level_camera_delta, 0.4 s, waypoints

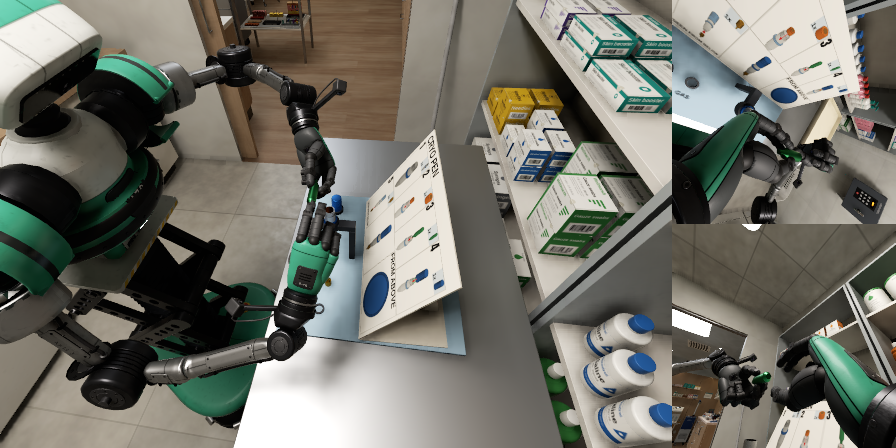R -55 429 378, 16 0 99, 27 -96 -5, 30, tips 15 24 124, 24 69 125, 7 69 125, -10 40 66, -22 39 60. L -56 424 454, -14 1 -99, -50 -86 6, 10, tips 15 -33 124, 24 -57 125, 7 -59 125, -10 -43 56, -22 -42 51. Base. Camera 704, -3 77 64, 100 3 0

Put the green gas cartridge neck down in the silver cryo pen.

R500500500500500500499t500499500r500500499l500500500 L500498499499500501490t501491497i499505498m500505498r500501500l501500500
